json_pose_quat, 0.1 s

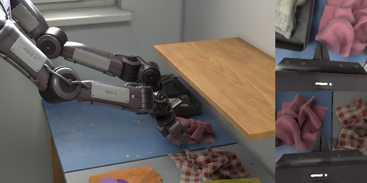R 684 -44 25, 53 17 -83, 27 -96 -3, 2. L 644 105 25, 25 4 -97, 27 -96 3, 2. Base. Camera 300 -1371 845, 15 90 -42, 99 -16 1
{"right": {"position": [0.684, -0.044, 0.025], "rotation": [0.053, -0.948, -0.125, -0.286], "gripper": 0.002}, "left": {"position": [0.644, 0.105, 0.025], "rotation": [0.003, -0.983, -0.135, -0.126], "gripper": 0.002}, "base": [0.000, 0.000, 0.000]}

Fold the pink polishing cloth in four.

{"right": {"position": [0.676, -0.047, 0.053], "rotation": [0.053, -0.949, -0.123, -0.287], "gripper": 0.005}, "left": {"position": [0.635, 0.102, 0.052], "rotation": [0.005, -0.983, -0.134, -0.127], "gripper": 0.000}}
